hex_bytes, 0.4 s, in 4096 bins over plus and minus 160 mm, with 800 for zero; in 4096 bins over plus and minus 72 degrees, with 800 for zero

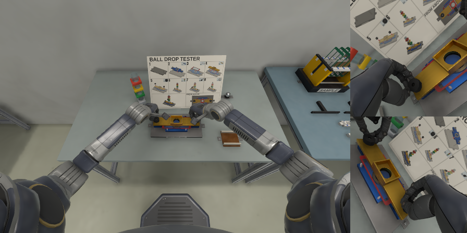R 107 662 422, -1 100 -1, -49 0 87, 0, tips 26 47 119, 23 57 124, 6 64 126, -10 42 57, -22 41 52. L -111 665 429, 0 100 0, -15 0 -99, 1, tips 7 -44 120, 25 -64 126, 6 -55 123, -10 -43 56, -22 -42 51. Base. Head 0 56. Camera 734, 0 83 56, 100 0 0

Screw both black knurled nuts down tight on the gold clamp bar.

7FB7FD7368008008007F17BE6AE82A8038CC8198008DF8228027F785A7F57EF82D8078057FC800800800F087FB86E8217FC7CE80E7FE7CF81780181081B80880D81A7FD7FF7FF800800
